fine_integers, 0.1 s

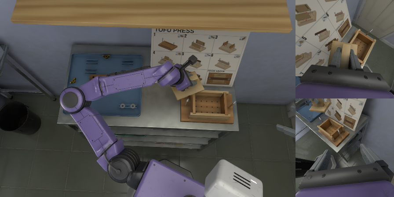R 507 -238 208, 22 73 -64, 96 -29 0, 94. L 496 161 198, 47 -42 -78, -67 -75 0, 26. Base. Camera 64 145 1048, 31 16 -94, 44 -90 -1
50668,-23803,20771,-19854,-14638,-9223,9400,49645,16121,19754,25744,-9840,9172,2588,0,0,0

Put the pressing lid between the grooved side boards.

50631,-23811,20801,-19843,-14639,-9229,9400,49568,10096,21334,24204,-12011,8724,0,0,-1,-3
